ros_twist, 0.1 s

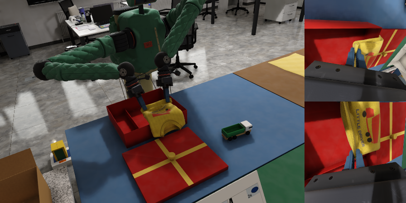R 663 -481 121, 45 7 -89, 88 -19 44, 7. L 694 -350 121, 34 -23 -91, 86 -31 40, 7. Camera 1487 -993 761, -70 48 -53, 62 78 -10

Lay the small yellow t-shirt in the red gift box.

right_twist: {linear: {x: -0.038, y: 0.010, z: -0.048}, angular: {x: 0.00, y: 0.00, z: 0.00}}
right_gripper: {position: 0.007}
left_twist: {linear: {x: -0.043, y: 0.009, z: -0.049}, angular: {x: 0.08, y: 0.02, z: -0.13}}
left_gripper: {position: 0.005}
